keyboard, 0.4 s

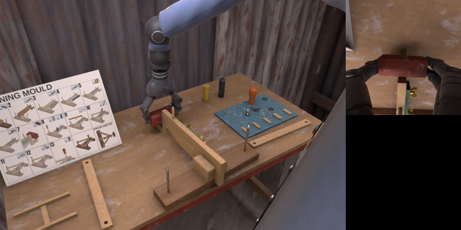R -65 692 955, -3 100 4, 84 0 55, 104, tips 0 -65 177, 15 61 178, -15 61 178. Base. Camera 1593, -2 59 81, 100 3 0

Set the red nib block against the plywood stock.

> f18 x14
